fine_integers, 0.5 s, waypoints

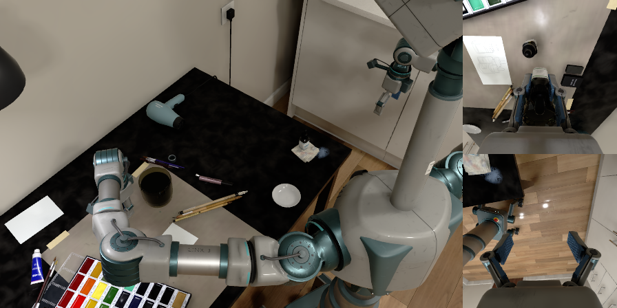R 418 -398 204, -1 1 -100, 30 -95 -1, 96. L 500 494 111, 0 1 -100, 89 46 0, 28. Camera -254 540 1197, 56 -30 -77, -47 -88 0
41846,-39786,20364,-30970,-4749,135,9600,50016,49400,11097,-16368,-26776,-101,2835

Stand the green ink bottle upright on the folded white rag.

41847,-39818,20346,-30967,-4749,131,9600,48164,40633,14273,-21115,-23250,-55,1488
